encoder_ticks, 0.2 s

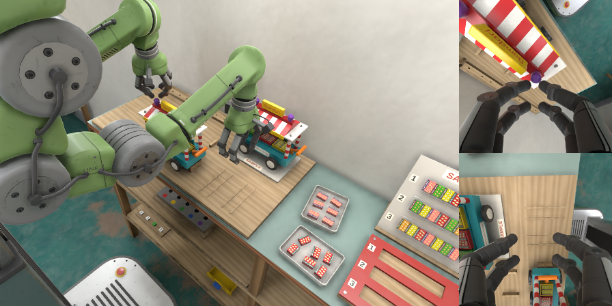R joints 4 -28 85 52 126 141 -60, 463 -221 168, 0 1 -100, -100 -3 0, 51, tips 19 -33 146, 18 33 147, -18 34 147, -18 -33 147. L joints -28 -38 93 62 40 -146 36, 436 91 234, 21 23 -95, -73 68 0, 10, tips 18 12 147, 18 -14 146, -18 -14 146, -18 13 147. Torso joints 796. Base. Camera -24 -585 732, 56 46 -69, 66 -75 4
2092,1730,3017,2642,3482,3651,1368,51,19,-33,146,18,33,147,-18,34,147,-18,-33,147,1724,1621,3105,2758,2503,382,2461,10,18,12,147,18,-14,146,-18,-14,146,-18,13,147,796,0,0,2048

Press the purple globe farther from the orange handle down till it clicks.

2092,1730,3017,2642,3483,3650,1368,51,19,-33,146,18,33,147,-18,33,147,-18,-33,147,1724,1621,3099,2763,2498,388,2457,2,18,7,147,18,-10,146,-18,-10,146,-18,8,147,796,0,0,2048
